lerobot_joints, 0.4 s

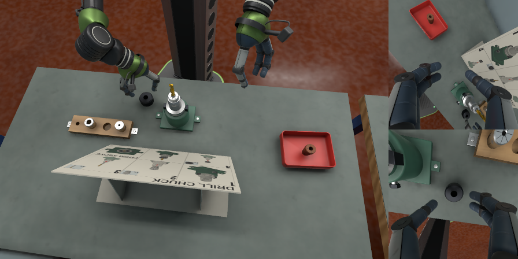R joints -39 16 69 40 -84 85, 416 146 81, 4 4 -100, 63 -77 0, 60, tips 0 -39 145, 12 38 146, -12 38 146. L joints 63 -22 135 46 -78 101, 319 476 273, 30 32 -90, 94 -25 23, 45, tips 0 32 145, 12 -30 146, -12 -30 146. Torso joints 839. Base. Camera 681 542 762, -31 -22 -93, -52 85 -3
{"right_j1.pos": -39.3, "right_j2.pos": 16.3, "right_j3.pos": 68.7, "right_j4.pos": 40.5, "right_j5.pos": -83.9, "right_j6.pos": 84.7, "right_grip.pos": 48, "right_thumb_x.pos": 0.0, "right_thumb_y.pos": -39.1, "right_thumb_z.pos": 145.4, "right_index_x.pos": 11.5, "right_index_y.pos": 38.5, "right_index_z.pos": 146.5, "right_middle_x.pos": -11.5, "right_middle_y.pos": 38.4, "right_middle_z.pos": 146.3, "left_j1.pos": 62.8, "left_j2.pos": -21.9, "left_j3.pos": 134.9, "left_j4.pos": 46.2, "left_j5.pos": -77.8, "left_j6.pos": 100.8, "left_grip.pos": 35, "left_thumb_x.pos": 0.0, "left_thumb_y.pos": 31.6, "left_thumb_z.pos": 145.1, "left_index_x.pos": 11.5, "left_index_y.pos": -30.3, "left_index_z.pos": 145.9, "left_middle_x.pos": -11.5, "left_middle_y.pos": -30.1, "left_middle_z.pos": 146.3, "t1.pos": 839.4, "forward.pos": 0.0, "left.pos": 0.0, "turn_left.pos": 0.0}

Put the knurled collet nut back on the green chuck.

{"right_j1.pos": -39.4, "right_j2.pos": 18.6, "right_j3.pos": 63.1, "right_j4.pos": 40.3, "right_j5.pos": -83.7, "right_j6.pos": 84.2, "right_grip.pos": 48, "right_thumb_x.pos": 0.0, "right_thumb_y.pos": -38.9, "right_thumb_z.pos": 145.5, "right_index_x.pos": 11.5, "right_index_y.pos": 39.0, "right_index_z.pos": 146.0, "right_middle_x.pos": -11.5, "right_middle_y.pos": 38.8, "right_middle_z.pos": 146.4, "left_j1.pos": 62.9, "left_j2.pos": -22.0, "left_j3.pos": 135.0, "left_j4.pos": 46.3, "left_j5.pos": -77.9, "left_j6.pos": 100.7, "left_grip.pos": 36, "left_thumb_x.pos": 0.0, "left_thumb_y.pos": 31.7, "left_thumb_z.pos": 145.0, "left_index_x.pos": 11.5, "left_index_y.pos": -29.9, "left_index_z.pos": 145.8, "left_middle_x.pos": -11.5, "left_middle_y.pos": -30.1, "left_middle_z.pos": 146.3, "t1.pos": 839.4, "forward.pos": 0.2, "left.pos": 0.0, "turn_left.pos": 0.0}
